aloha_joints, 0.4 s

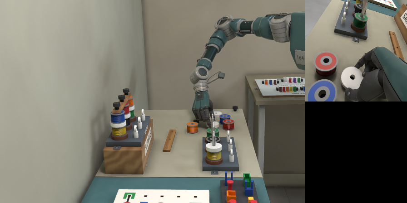R joints 69 85 -105 112 120 -31 -41, 364 -251 20, -23 24 -94, 72 69 0, 30, tips 15 14 124, 15 75 125, 6 43 73, -10 41 65, -21 39 58. Torso joints 700. Base. Camera 1220 1091 620, -38 -87 -30, -91 42 -6
[1.197, 1.483, -1.830, 1.950, 2.103, -0.538, -0.717, 0.31, 0.015, 0.014, 0.124, 0.015, 0.075, 0.125, 0.006, 0.043, 0.073, -0.010, 0.041, 0.065, -0.021, 0.039, 0.058, 0.700, 0.000, 0.000, 0.000]

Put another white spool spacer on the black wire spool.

[1.283, 1.509, -1.740, 2.053, 1.965, -0.642, -0.456, 0.15, 0.016, 0.029, 0.122, 0.016, 0.061, 0.122, 0.006, 0.043, 0.069, -0.010, 0.041, 0.061, -0.020, 0.039, 0.054, 0.700, 0.000, 0.000, 0.000]
